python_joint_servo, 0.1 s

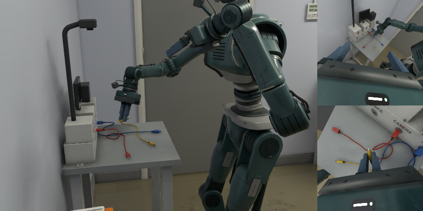R joints 39 42 -52 103 56 -71 0, 490 -156 96, 29 31 -90, 73 -68 0, 11. L joints 10 57 44 131 -63 93 -10, 316 280 447, 45 -74 -50, -84 -54 3, 110. Torso joints 484. Base. Camera 554 1237 576, -15 -94 -29, -99 17 -2
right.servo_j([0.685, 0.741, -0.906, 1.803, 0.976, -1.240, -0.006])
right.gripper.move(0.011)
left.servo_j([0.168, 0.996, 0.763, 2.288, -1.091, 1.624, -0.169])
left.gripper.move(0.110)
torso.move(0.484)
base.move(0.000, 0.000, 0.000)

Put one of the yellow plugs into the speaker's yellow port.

right.servo_j([0.675, 0.763, -0.872, 1.815, 0.927, -1.258, 0.135])
right.gripper.move(0.000)
